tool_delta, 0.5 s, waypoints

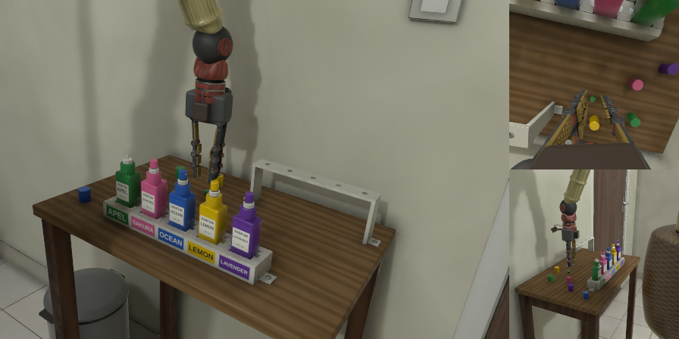R -80 364 869, -1 100 -1, -95 -1 30, 28. Base. Camera 433, 3 38 93, 100 -9 0

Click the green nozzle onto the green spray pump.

R489498522501498497500
